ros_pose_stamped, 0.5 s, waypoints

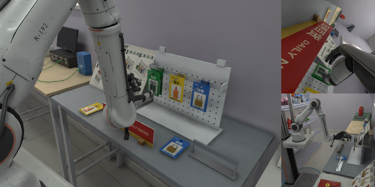R 694 126 155, 99 -12 -10, 13 99 3, 51, tips 21 31 176, 33 102 178, 9 103 178, -14 57 94, -30 55 84. Base. Camera -4 -363 542, 73 53 -43, 59 -81 1
pose: {position: {x: 0.6939, y: 0.1256, z: 0.1548}, orientation: {x: 0.055, y: 0.739, z: -0.033, w: 0.671}}
gripper: {position: 0.0507}
thumb: {thumb_x: 0.0212, thumb_y: 0.0306, thumb_z: 0.1764}
index: {index_x: 0.0333, index_y: 0.1024, index_z: 0.1781}
middle: {middle_x: 0.0092, middle_y: 0.1028, middle_z: 0.1777}
ring: {ring_x: -0.0143, ring_y: 0.0567, ring_z: 0.0941}
little: {little_x: -0.0301, little_y: 0.0552, little_z: 0.0845}
base: {forward: 0.0000, left: 0.0000, turn_left: 0.000}

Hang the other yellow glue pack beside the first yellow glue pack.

pose: {position: {x: 0.6721, y: 0.2063, z: 0.1461}, orientation: {x: 0.071, y: 0.897, z: -0.022, w: 0.436}}
gripper: {position: 0.0510}
thumb: {thumb_x: 0.0212, thumb_y: 0.0303, thumb_z: 0.1764}
index: {index_x: 0.0333, index_y: 0.1025, index_z: 0.1781}
middle: {middle_x: 0.0091, middle_y: 0.1029, middle_z: 0.1776}
ring: {ring_x: -0.0144, ring_y: 0.0566, ring_z: 0.0941}
little: {little_x: -0.0295, little_y: 0.0553, little_z: 0.0845}
base: {forward: 0.0001, left: 0.0001, turn_left: 0.000}
